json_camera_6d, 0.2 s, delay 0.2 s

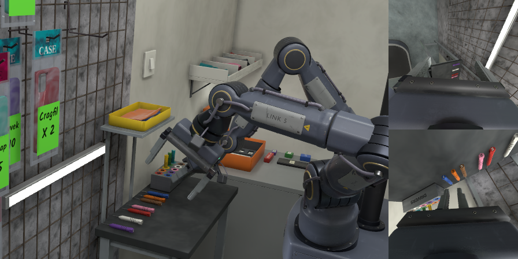R -53 157 1691, -74 54 40, -53 -10 -84, 19. L -49 101 1151, -54 72 44, -77 -63 11, 110. Base. Camera 713, 10 -95 -28
{"right": {"position": [-0.053, 0.157, 1.691], "rotation": [0.413, 0.835, -0.363, -0.534, -0.101, -0.839], "gripper": 0.019}, "left": {"position": [-0.049, 0.101, 1.151], "rotation": [-0.355, 0.276, -0.893, -0.766, -0.634, 0.109], "gripper": 0.110}, "base": [0.000, 0.000, 0.000]}

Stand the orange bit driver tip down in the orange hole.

{"right": {"position": [-0.078, 0.189, 1.693], "rotation": [0.543, 0.828, -0.136, -0.406, 0.117, -0.906], "gripper": 0.019}, "left": {"position": [-0.049, 0.101, 1.151], "rotation": [-0.355, 0.274, -0.894, -0.765, -0.635, 0.109], "gripper": 0.110}, "base": [0.000, 0.000, 0.000]}
